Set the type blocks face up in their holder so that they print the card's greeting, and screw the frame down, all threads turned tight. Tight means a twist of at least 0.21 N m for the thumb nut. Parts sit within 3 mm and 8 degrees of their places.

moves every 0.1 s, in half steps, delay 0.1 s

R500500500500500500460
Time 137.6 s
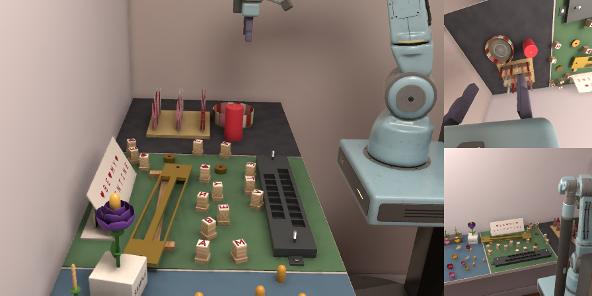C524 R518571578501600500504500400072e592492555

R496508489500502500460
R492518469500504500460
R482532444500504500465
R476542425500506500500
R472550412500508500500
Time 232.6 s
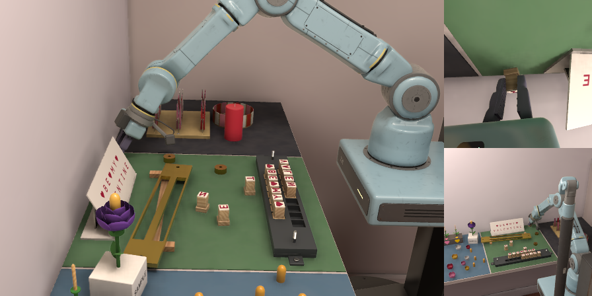C524 R442631523452585479540500408018e529537550

hold
R500496500500500500490
R500476500
R502454500500498500500
R513438495500482500500
R530436488500464500500
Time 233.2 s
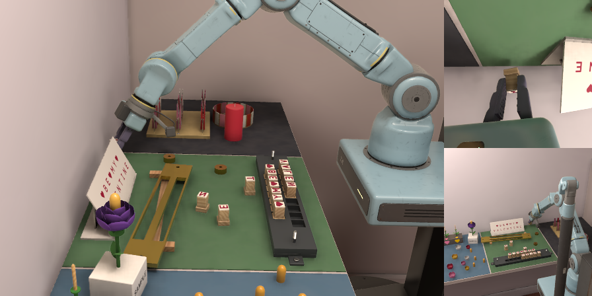C524 R443624522453585478542500409018e531535550

R556452476500444500500
R580474461500430500500
R595488456500424498500
R599498453500424498500
R600502451500422498500
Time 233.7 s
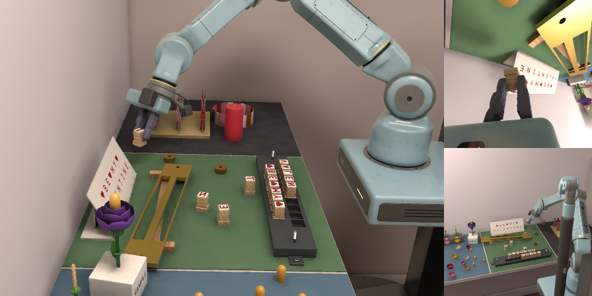C524 R462615514473586456586500449018e538529568

R602502450500424498500
R604502450500422498500
R600502451500422498500e489522517
R600504451500422498500
R598504451500424498500
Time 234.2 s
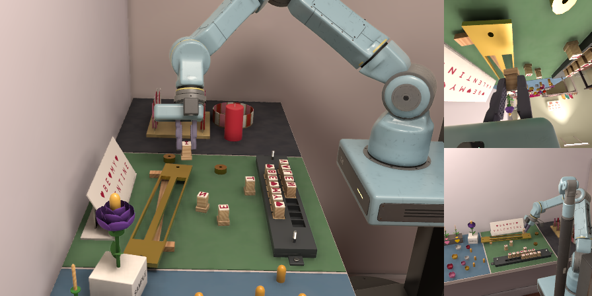C524 R490615500510586449598500519018e537533577

R600502449500422498500
R598502451500424498500
R596500450500424500500
R596500450500422500500
R593500448500424498500
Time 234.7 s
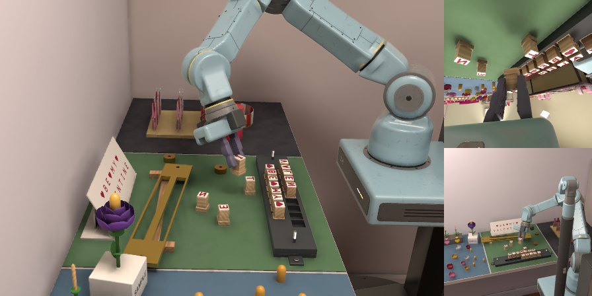C524 R517615487541585469560500580018e533536569

R592502451502426498500
R588506451502430500500
R573512458500440500500
R549520472500460500500
R525524485500482500500
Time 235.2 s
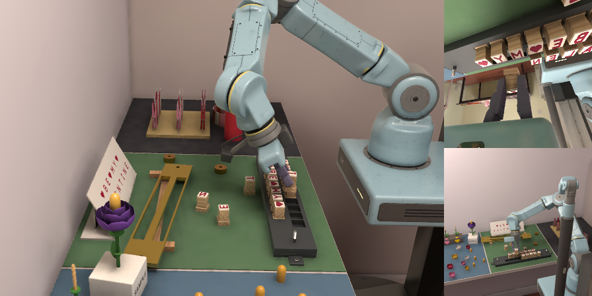C524 R539617474552585500500500600018e529538548

R509518496
R502512500
hold
R500502500
hold
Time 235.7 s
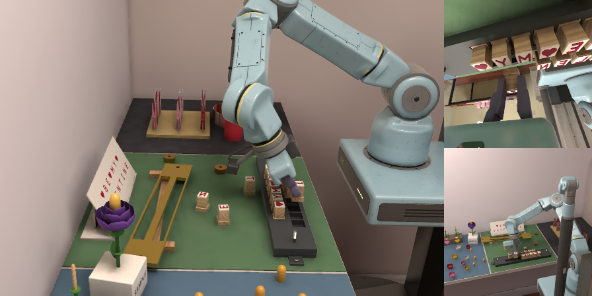C524 R541621473552585502496500600018e528540544

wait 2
R500502500
R498506498
R498510498
R498512498
R500512498
R500510498
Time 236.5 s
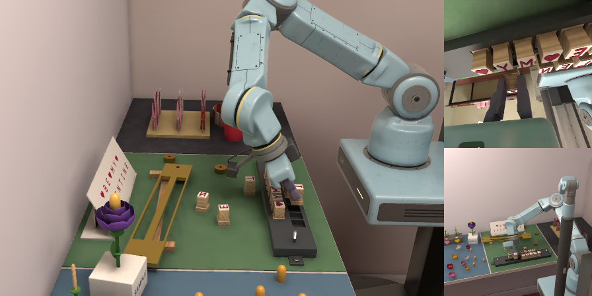C524 R541623473552585502496500600018e527542544

R498510500
R498512500
R500512498
R500510498
R500510500
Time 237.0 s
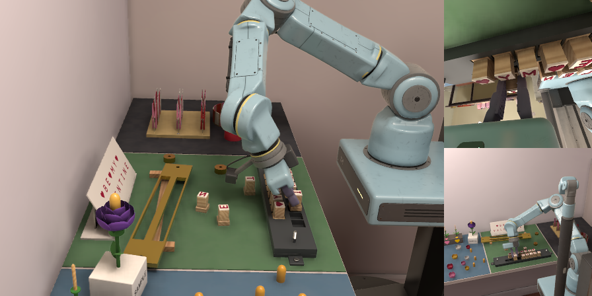C524 R541626473552585502496500600018e526544543

R500514502
R500500500500500500500
hold
hold
hold
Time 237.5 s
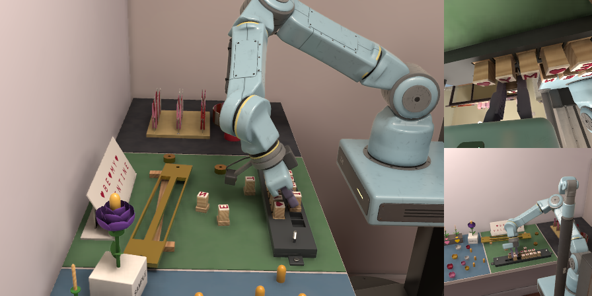C524 R541626473552585502496500600018e526544543

hold
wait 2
R502498500
R502494500
R498494502
R495500503
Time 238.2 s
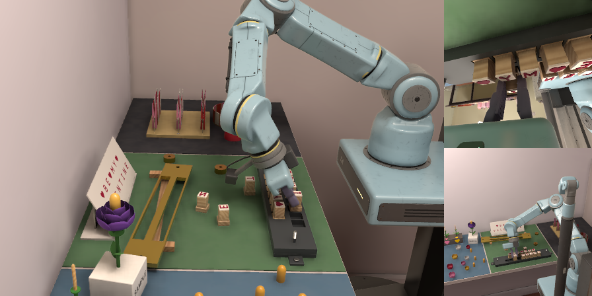C524 R541625473552585502496500600018e526544543

R496506503
R498510500
R500510500
R500512502
R500512502
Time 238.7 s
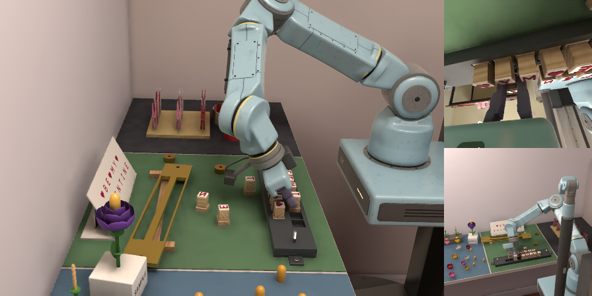C524 R540627473552585502496500600018e526544543

R500510502
hold
hold
R500500500500500500500
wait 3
R500500500500500500510
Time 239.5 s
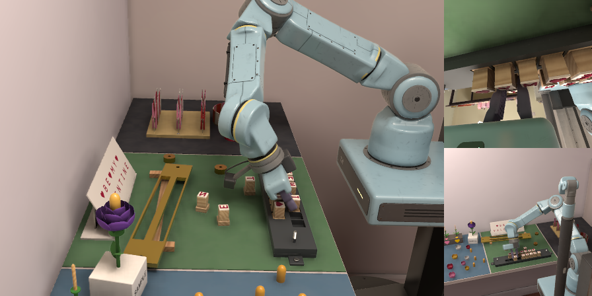C524 R540628473553585501496501600018e525545543

R500500500500500500504
R500494500
R500474502
R497460507503506504505
R491460516502524510500
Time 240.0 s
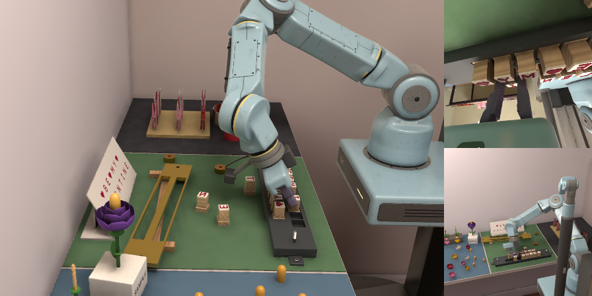C524 R540625473552585501497500600022e526544544

R482468524501544516500
R476482531504562522500
R474492534508576527500
R475498536512580526500
R474498534517580523500
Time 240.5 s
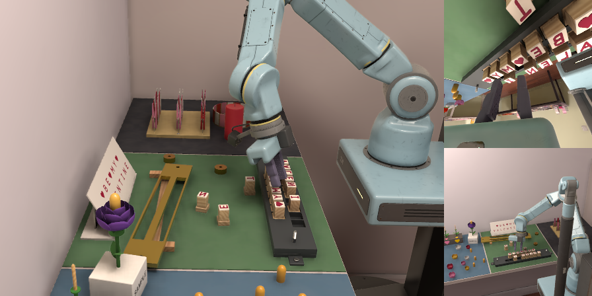C524 R535619481530594484548500587027e537527554

R470500533521582522500
R472500530522580520500
R470502531526578515500
R470506531525572511500
R475510526518552507500
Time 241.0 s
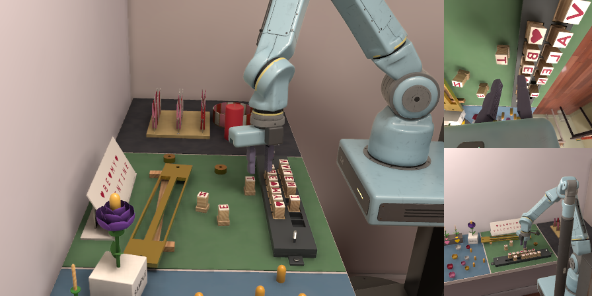C524 R527619490503600493595500530027e553510544

R482514520511530502500
R490514510506512501500
R496510503
hold
hold
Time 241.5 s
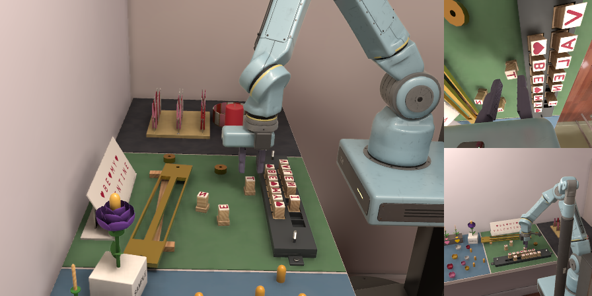C524 R523622494500600500599500510027e554510538

R500520500
R500538498
R495536497
R496520499500500500484
R496510501
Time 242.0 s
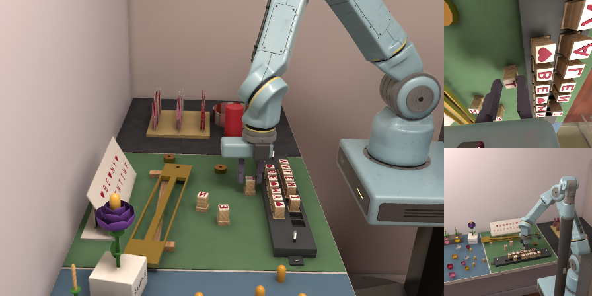C524 R523629493500600500599500510027e551513536

hold
hold
hold
hold
R500496500
R500480500
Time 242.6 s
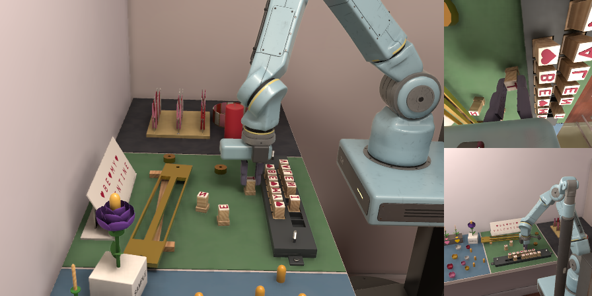C524 R522629493500600500599500510018e550514536

R500464498500502500500
R500462498500514500500
R503468495500530498500
R505474493500556498500
R506474489500578500500
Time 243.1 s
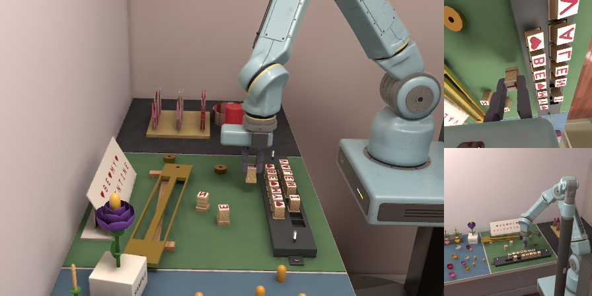C524 R523621493500600500600500493018e555510537

R509476484500586500500e528484478
R512480481500588500500e526486478
R512484481500590500500
R514488481500588500500
R514490481500588500500
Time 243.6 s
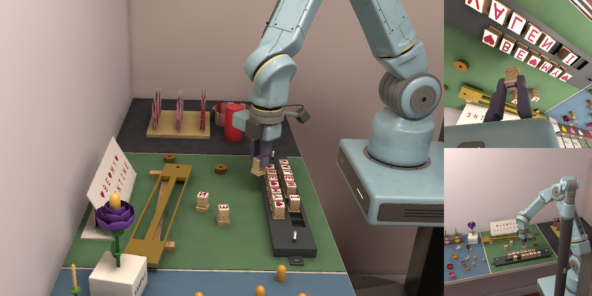C524 R526616488500600500562500421018e563505531

R514494481500590500500
R514496481500588500500
R515498483498586500500
R515498485498588500500
R515500485500590498500
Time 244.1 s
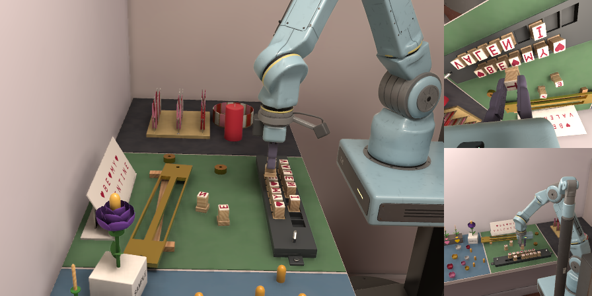C524 R530614483500600500482500402018e570503523

R516500487500590498500
R516502489500588500500
R518502488500590500500
R518506488500588500500
R518508490500582500500
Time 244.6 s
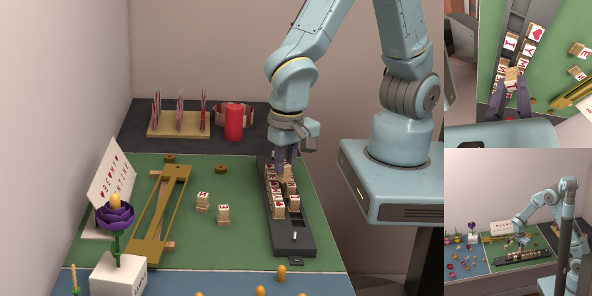C524 R534615479500600500413500450018e576503515

R517512492498572500500
R513518493498550500500
R509520496500524500500
R504516497500508500500
R502510500
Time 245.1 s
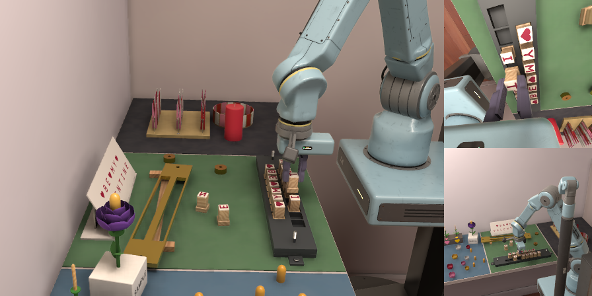C524 R538619478500600500400500495018e580504509

hold
hold
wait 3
R500502500
R500508500
R502512500
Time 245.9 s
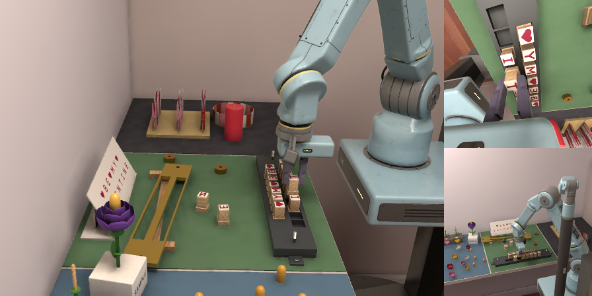C524 R538620478500600500400500495018e579504508

R502510500
R502510500
R502512500
R502512500
R500510500
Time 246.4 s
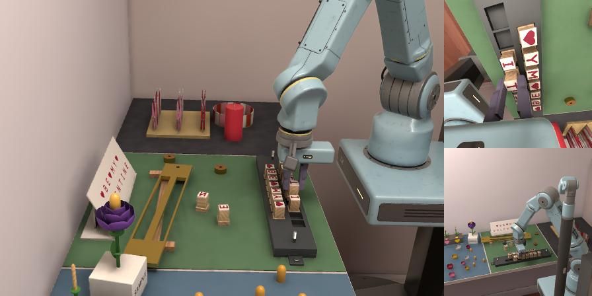C524 R539623478500600500400500495018e578506507

R500510500
R500512500
R500512500
R498512500
R498510500
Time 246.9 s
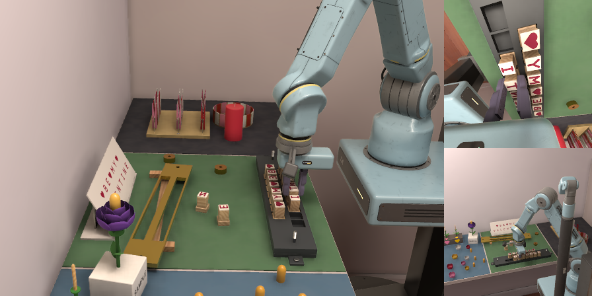C524 R539626478500600500400500495018e576507505

R500506500
hold
hold
R500500500500502500510
R500500500500502500507
hold
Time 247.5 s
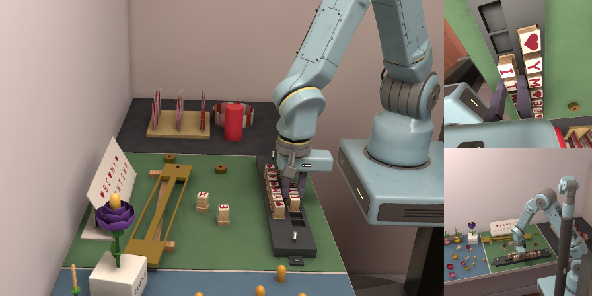C524 R538627478500600500400500496019e575508504

hold
R498488500500498500500
R498468498
R483458497500486500500
R458464492502462500500
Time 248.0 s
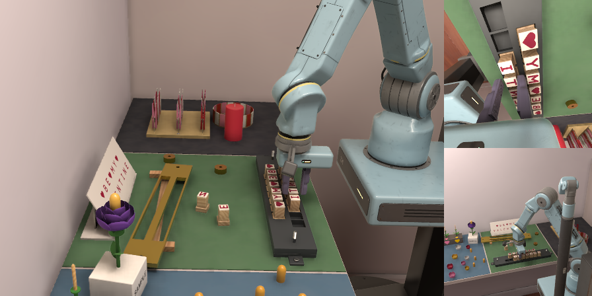C524 R538624478500600500400500495025e577506506

R430478488502442500503
R409492484500426500500
R395500485500418500500e420538518
R390502484500414500500
R397502484500414500500
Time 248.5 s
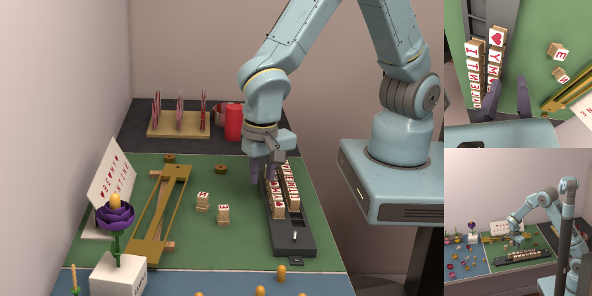C524 R518619474500600500418500442028e565511510

R407504486500416502500
R424508489500432502500
R449514492500454500500
R474516495500474500500
R492512500
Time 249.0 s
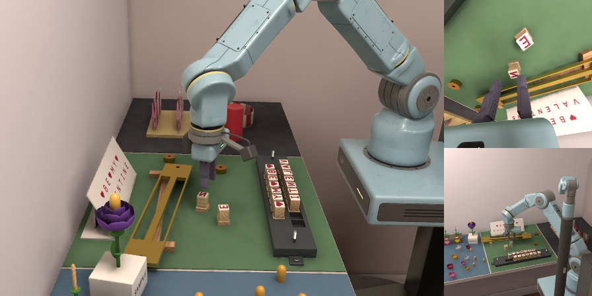C524 R496621471501600500472501404028e548523513

hold
R500502500
hold
hold
hold
R502520500
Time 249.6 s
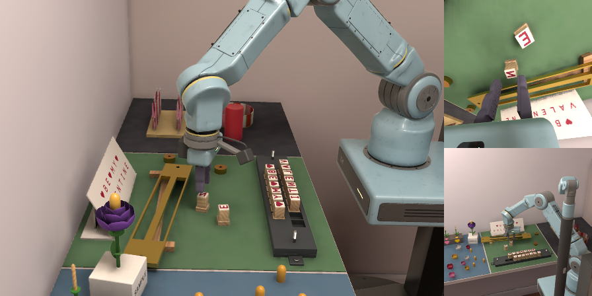C524 R494623471500600500476500403028e547525513

R500538500
R500540502
R501526506500500500483
hold
R500504502
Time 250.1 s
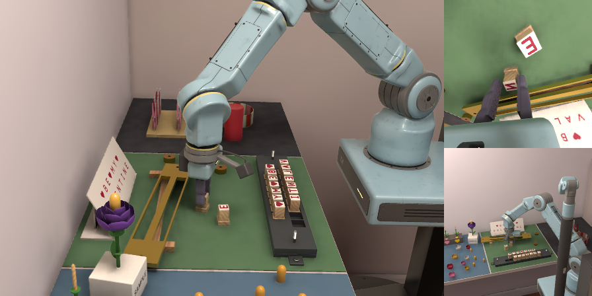C524 R495630472500600500476500403026e544528512

hold
hold
R500500500
R500496500
R500476500500500500490
R502452500500502500500
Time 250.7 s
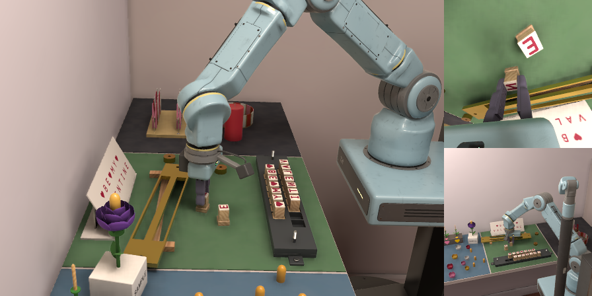C524 R495630472500600500476500403018e544528512

R516438497500520500500
R533440493500540500500
R562456485500562500500
R584478481500578500500
R600492479500584500500
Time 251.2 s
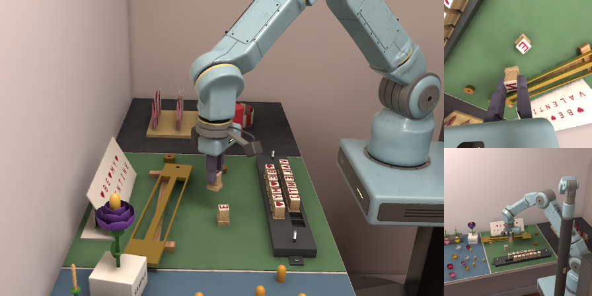C524 R502616470500600500449500414018e555518511

R606496480498586500500
R606500480498586498500
R604504481500582498500
R583516485500562498500
R560530492500540500500
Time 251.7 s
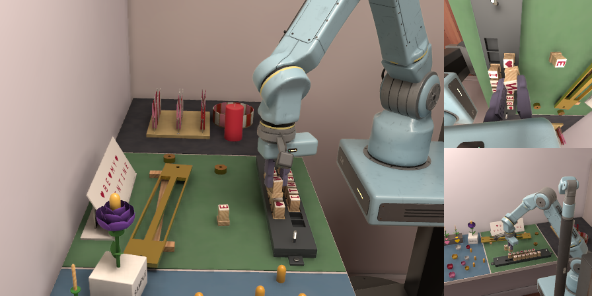C524 R531615464500600500403500477018e576508504

R532538497500522500500e501508485
R510536500e485514489
R498526502
R500514500
hold
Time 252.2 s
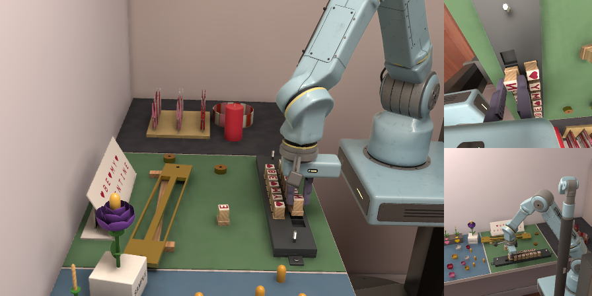C524 R539624464500600500400500497018e577510500

hold
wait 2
R500500502
R499502504
R499506504
R498510502
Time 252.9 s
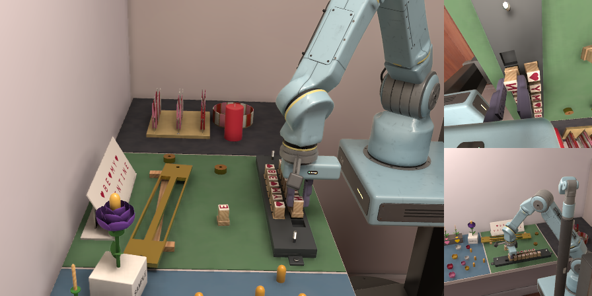C524 R539624464500600500400500496018e577510499

R500512500
R500512500
R498514500
R498508500
hold
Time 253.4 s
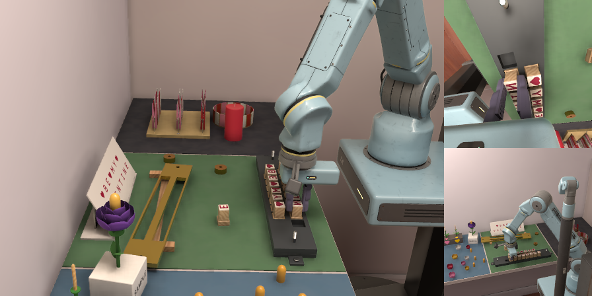C524 R539628464500600500400500496018e576511498

hold
R498500500500500500510
R498500500500500500507
hold
hold
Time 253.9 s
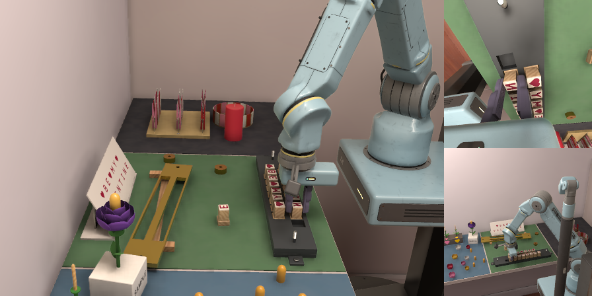C524 R539628464500600500400500496025e575512498

R502498500
R500486500
R498470500500496500500
R491466498500476500503
R485472495500452500500
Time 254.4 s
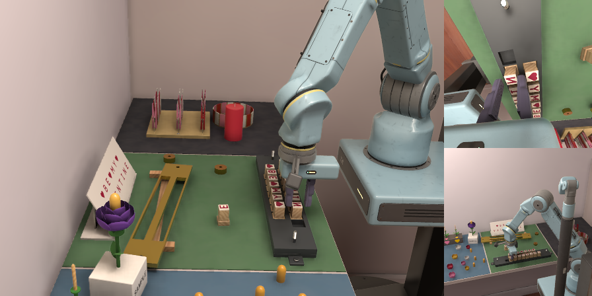C524 R538624464500600500400500493025e577510500

R476480493500428500500
R472488492500412500500
R472496492500408502500
R472498493500406502500
R474498495502404500500
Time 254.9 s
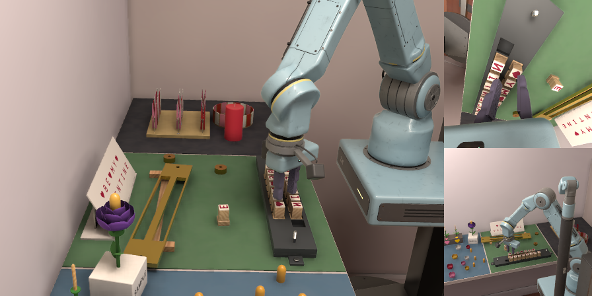C524 R532620462500600500432500427028e571510505

R473500495502404500500
R473502495500404500500
R475502497500404500500
R475502499500406502500e461516526
R474500501500406502500e461516528
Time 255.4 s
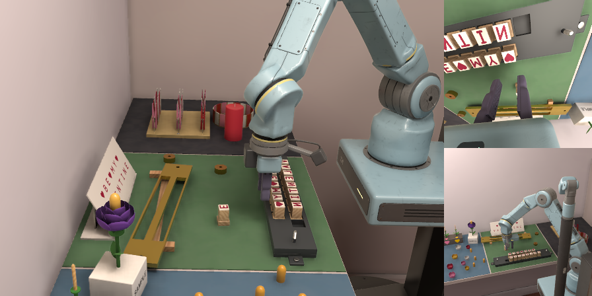C524 R524620461501600500516500401028e560514511

R472500504500404500500
R474502503500404500500
R472502504500404500500
R470502504500404500500
R470504504500408500500
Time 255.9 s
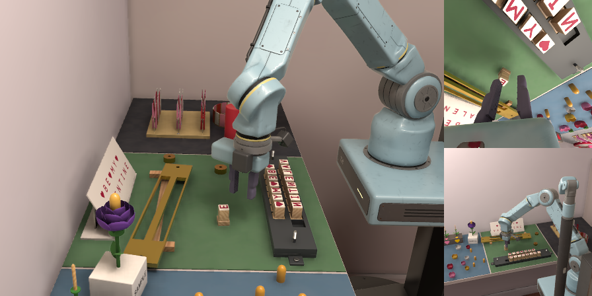C524 R517620462500600500588500453028e550519518

R471504506500412500500
R472508504500434500500
R476512503500462500500
R486514501500480500500
R494510501
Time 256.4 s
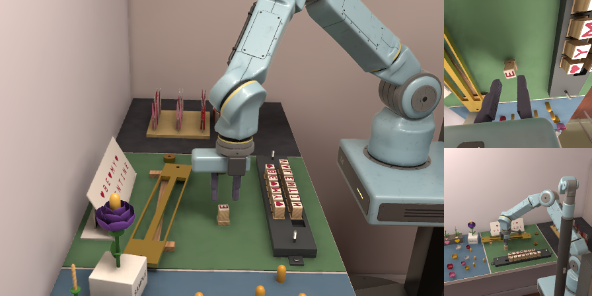C524 R509622463501600500599499512028e543525522

hold
R500502500
hold
hold
R500520500
R500538498
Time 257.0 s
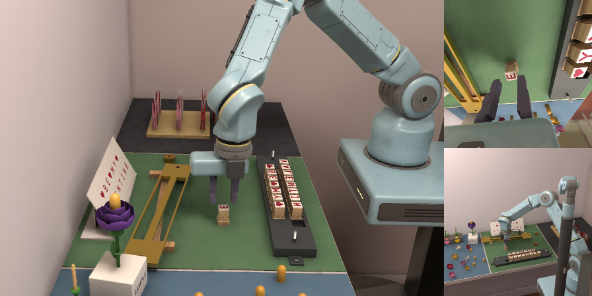C524 R509624463500600500599500513028e542526522

R498536498
R496526499500500502483
R496512499
R500504500500500500500
R500500500
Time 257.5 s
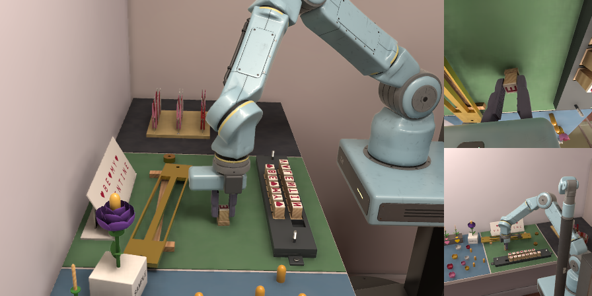C524 R508631463500600500599500513019e539530520

hold
hold
R500496500
R500480500
R500462500500504500500
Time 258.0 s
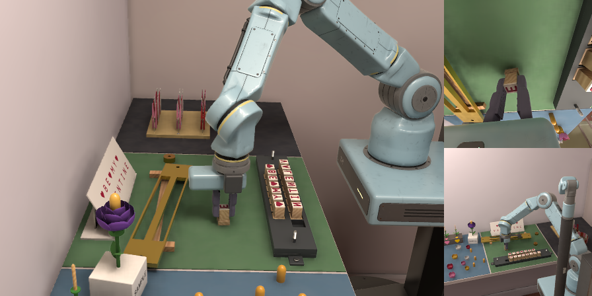C524 R508630463500600500599500513018e539530520

R504456499500520500500
R507458496500540500500
R513464491500566500500
R520470488500586500500e530476486
R526476488500594500500
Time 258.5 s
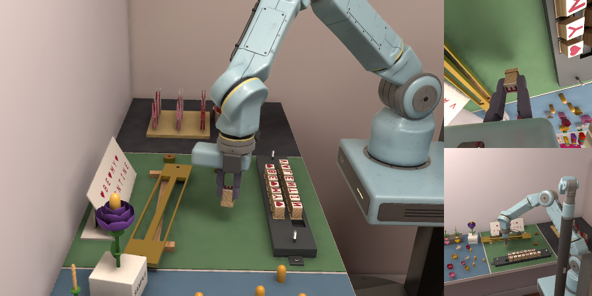C524 R510619461500600500597500474018e545523520

R529482490500596498500
R530488488500596498500
R532494487500596500500
R533498489500596500500
R531498492500594500500
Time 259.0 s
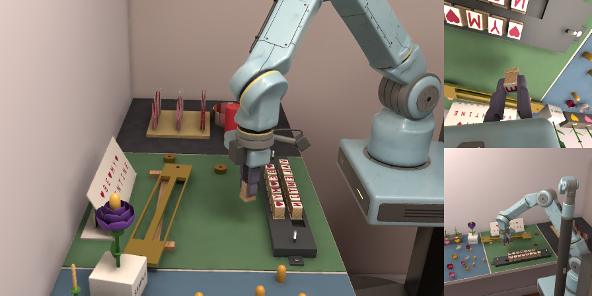C524 R519616458500600500538500407018e555517514

R531500494500594500500
R531500494500598500500
R532500496500596500500
R532500496498596500500
R532500497498594498500
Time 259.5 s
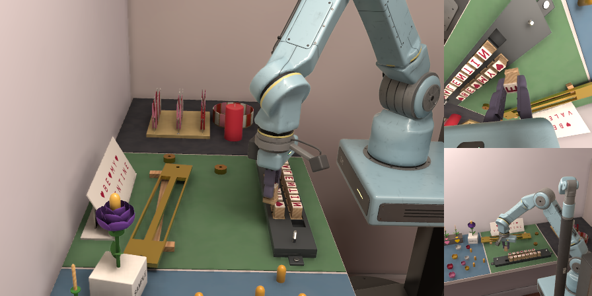C524 R527616457500600500450500413018e566512506

R533502499500596498500
R533506499500594500500
R535510499500588500500
R531516502500566500500e521498485
R525526501500542500500
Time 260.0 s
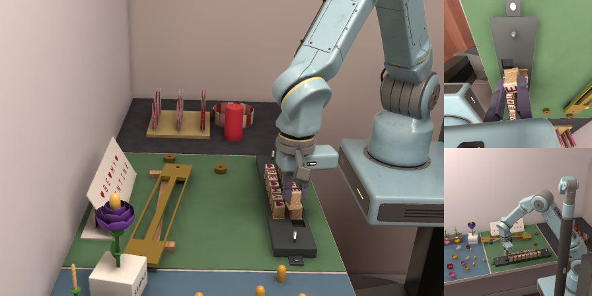C524 R537617456500600500402500483018e577510500

R513532502500518498500
R504534501
R501524504500500500500
R500512502
R500504500
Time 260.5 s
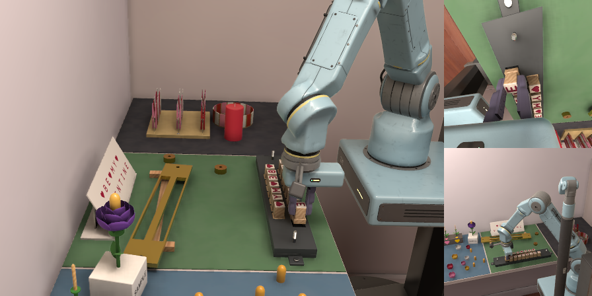C524 R539625457500600500400500495018e576512497

hold
hold
hold
R500502500500502500500
R500508502
R500510502
